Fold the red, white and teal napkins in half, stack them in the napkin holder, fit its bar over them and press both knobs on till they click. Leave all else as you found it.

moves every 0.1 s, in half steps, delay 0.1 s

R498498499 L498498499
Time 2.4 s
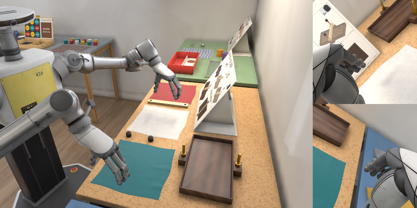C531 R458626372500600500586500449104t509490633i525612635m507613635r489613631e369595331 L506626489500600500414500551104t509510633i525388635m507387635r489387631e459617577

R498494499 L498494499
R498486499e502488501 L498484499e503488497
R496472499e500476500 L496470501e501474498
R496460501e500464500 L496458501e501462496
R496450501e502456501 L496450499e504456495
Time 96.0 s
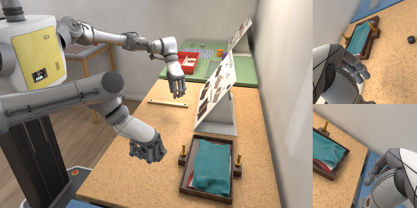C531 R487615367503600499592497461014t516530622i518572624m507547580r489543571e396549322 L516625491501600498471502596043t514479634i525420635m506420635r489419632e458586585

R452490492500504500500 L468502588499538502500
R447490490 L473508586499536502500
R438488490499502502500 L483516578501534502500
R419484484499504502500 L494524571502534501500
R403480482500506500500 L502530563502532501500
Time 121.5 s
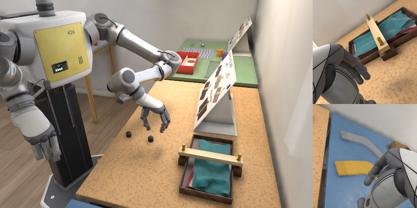C531 R423607365502600497568497427014t516530622i518572624m507547580r489543571e325534353 L493635433503600498401503513039t514477634i524422635m506422635r489421631e511596513

L466510530503460503500e514400439
L469508526503464503500e501428446
L477506522504472501500e497450460
L483504516504482501500e494468469
L491500508504490501500
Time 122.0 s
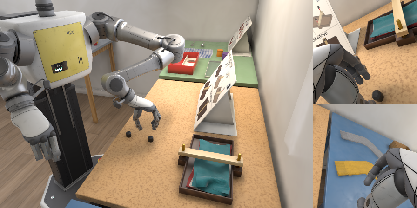C531 R422607365502600497568497427014t516530622i518572624m507547580r489543571e325534353 L485638439503600499402503481039t514477634i524422635m506422635r489421631e515573500

hold
hold
L511516505499500502500e505490506
L522536509e508482509
L522546509499500502500e504496507
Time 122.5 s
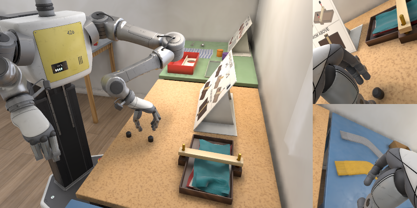C531 R422607365502600497568497427014t516530622i518572624m507547580r489543571e325534354 L485640439502600500402502479039t514477634i524422635m506422635r489421631e515571498

L515550506
L507542504
L501532504t500498500i500502500m500501500r500502500
L499522504t501495500i500505500m500504500r500505500
L499516504
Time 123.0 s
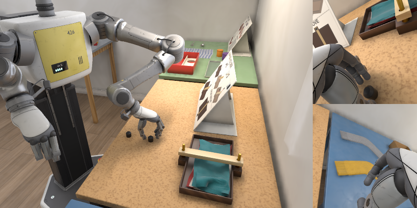C531 R422607365502600497568497427014t516530622i518572624m507547580r489543571e325534354 L488652440501600500402501479038t514476634i524423636m506422635r489422631e515574499

L499506502t501495500i500505500m500504500r500505500
Lt501496500i500505500m500504500r500505500
Lt501496500i500505500m500504500r500505500
Lt501496500i500505500m500504500r500505500
Lt501496500i500505500m500504500r500505500
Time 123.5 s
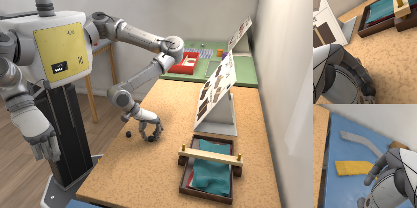C531 R422607365502600497568497427014t516530622i518572624m507547580r489543571e325534354 L488653440501600500402501479023t515469634i524431636m506429635r489430631e514575499

Lt501496500i500506500m500504500r500505500
Lt500501500i500501500m500504500r500505500
Lm500505500r500505500
Lm500505500r500505500
Lt501492498i500506498m500500499r500503500
